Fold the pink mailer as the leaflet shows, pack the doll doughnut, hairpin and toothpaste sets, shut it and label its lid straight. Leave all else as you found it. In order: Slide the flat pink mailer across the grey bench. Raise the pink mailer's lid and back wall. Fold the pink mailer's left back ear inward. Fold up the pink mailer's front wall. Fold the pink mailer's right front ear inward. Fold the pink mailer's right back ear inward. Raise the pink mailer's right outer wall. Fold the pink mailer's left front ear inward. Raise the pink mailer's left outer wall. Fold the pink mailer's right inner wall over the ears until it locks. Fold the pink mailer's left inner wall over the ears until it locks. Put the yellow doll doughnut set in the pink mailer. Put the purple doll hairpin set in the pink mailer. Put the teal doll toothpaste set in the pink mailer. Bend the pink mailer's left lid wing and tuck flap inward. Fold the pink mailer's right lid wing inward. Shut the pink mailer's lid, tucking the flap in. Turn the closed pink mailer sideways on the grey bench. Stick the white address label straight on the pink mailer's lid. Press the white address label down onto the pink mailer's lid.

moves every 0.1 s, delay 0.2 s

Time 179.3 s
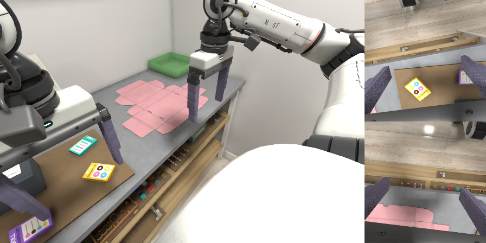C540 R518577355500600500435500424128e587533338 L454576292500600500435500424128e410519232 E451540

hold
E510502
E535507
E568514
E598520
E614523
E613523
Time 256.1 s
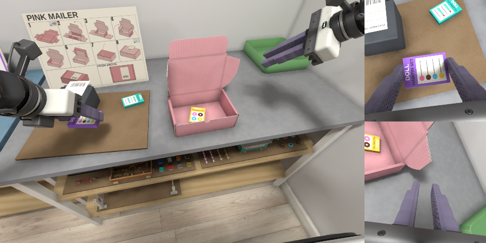C548 R564568374453571553534459585022e621561281 L437589333500584554600500500078e374538257 E491549

L560499508501504499500
L559500508500503499500
L559501508500503500500
L559501510500504500500
L558501513500504499500
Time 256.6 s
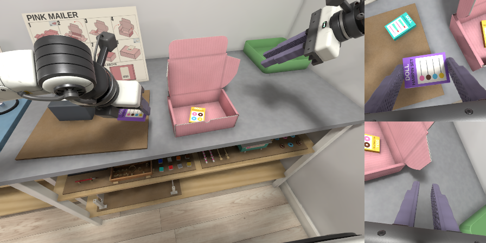C548 R564568374453571553534459585022e621561281 L470588339503584554600501494078e396536282 E491549

L557503518501503499500e551499524
Re499501501 L556504523501503499500e551498519
L554505525501504499500
L549509526
L536522525501502499500
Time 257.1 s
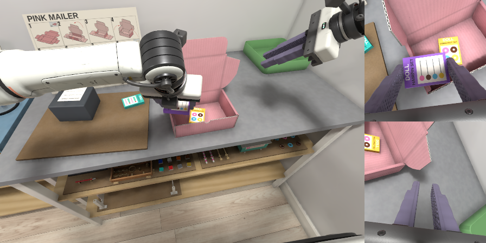C548 R564568374453571553534459585022e620561281 L501590349506584553599500488078e424536294 E491549

L523536522501502499500
L511538518
L504534512
L500526506
L499517503500500500514
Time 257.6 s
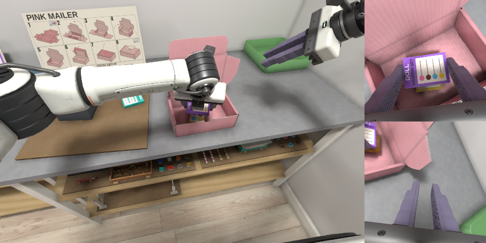C548 R564568374453571553534459585022e621561281 L513607360508584554599500486078e439545296 E491549

L498509501
L499503500
hold
hold
hold
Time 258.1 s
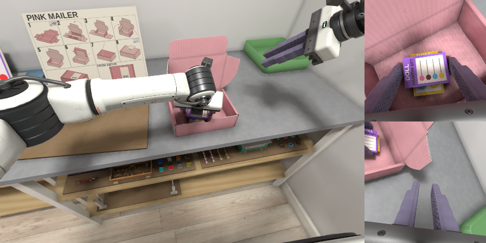C548 R564568374453571553534459585022e621561281 L513612360508584554599500486092e439548296 E491549

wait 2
L501484497
L501467493
L498458489500499500500
L493459485500497500500
L480472478500493501500
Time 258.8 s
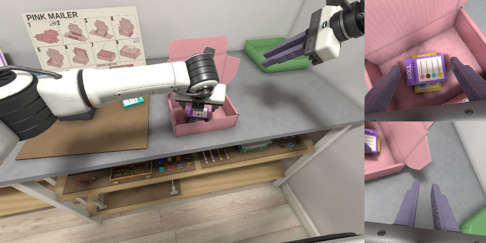C548 R564568374453571553534459585022e621561281 L513600358507584554599500487092e437542296 E491549

L466487471500489501506
L454496471500486500500
L447499475499484500500
L443501483499483500500
L442503493499483501500e467499490
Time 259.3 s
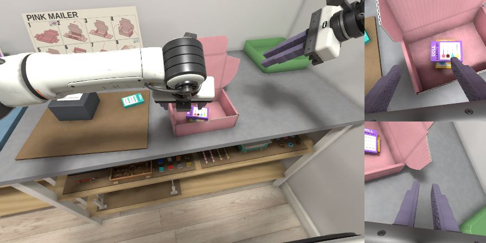C548 R564568374453571553534459585022e621561281 L494591344496583555600499508098e422537294 E491549

L445507510499484501500e472499490
L451511527499487501500
L459513540499491500500
L466514547500493500500
L468514549500494501500
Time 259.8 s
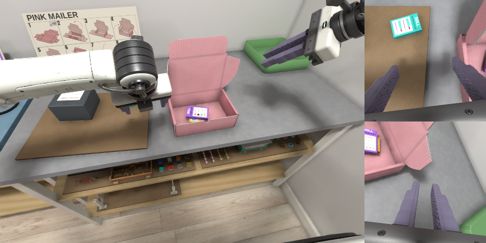C548 R564568374453571553534459585022e621561281 L466595352482584551594500533098e408538289 E491549

L470513548500494500500
L474512541501495500500
L480509532501497500500
L489505518501498500500
L497501506
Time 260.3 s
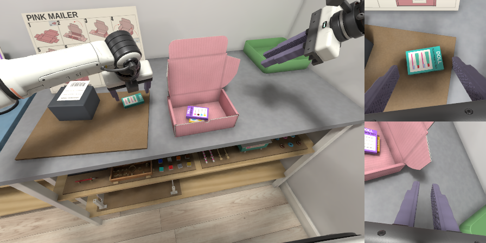C548 R564568374453571553534459585022e621561281 L450602375477584548590500543098e412542290 E491549

L501500501
hold
hold
hold
L500512503
L499524505
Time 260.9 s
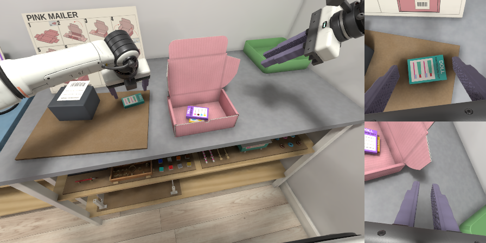C548 R564568374453571553534459585022e621561281 L449602377476584549590500544098e412542290 E491549

L498527505
L498521504
L499512502
hold
hold
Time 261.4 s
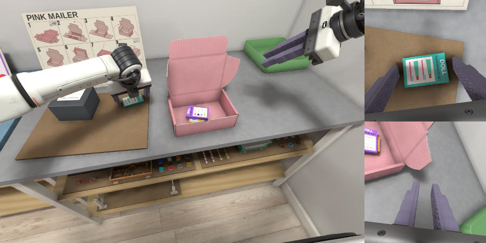C548 R564568374453571553534459585022e621561281 L448613379476584549590500544098e414548291 E491549

L500500500500500500475
hold
hold
hold
hold
hold
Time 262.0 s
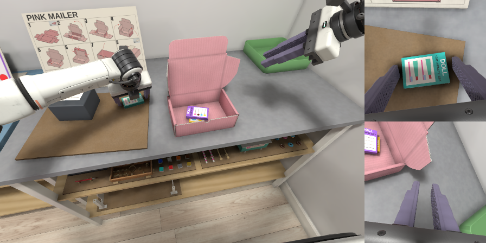C548 R564568374453571553534459585022e621561281 L448614379476584549590500544079e414548291 E491549

hold
hold
L502483497
L505466492500501500500
L512463479500502500500
L520469466500504500500e489481497
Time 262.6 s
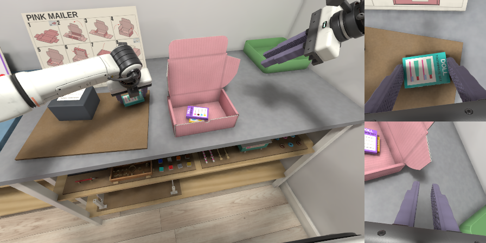C548 R564568374453571553534459585022e621561281 L449606377477584549590500543078e413545290 E491549

L527477457500505501500
L531484452499506500500
L533488450499506500500
L535489451499507500500
L542490458499510500500
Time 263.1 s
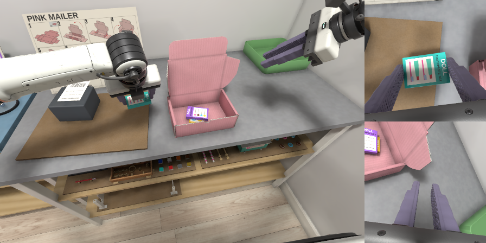C548 R564568374453571553534459585022e621561281 L465594354482583552594500533078e408538289 E491549

L550492470499512500500
L556496488499515501500
L559499505499518500500
L558501520500518499500
L553504529501517499500
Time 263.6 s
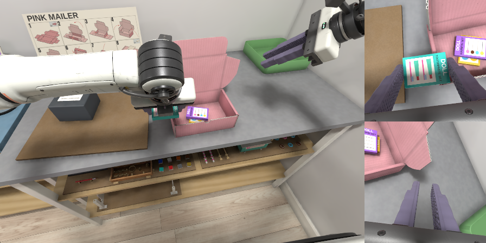C548 R564568374453571553534459585022e621561281 L492591343495584554600501508078e422537294 E491549

L542515532501514499500
L531526531501510499500
L517532524501506499500
L507532516
L501526509
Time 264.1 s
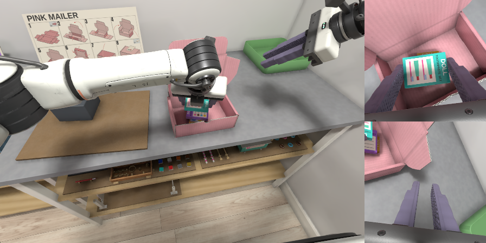C548 R564568374453571553534459585022e621561281 L513601358507584553599501486078e438543296 E491549

L500519503500500500514
L500510501500500500500
hold
L499500500
hold
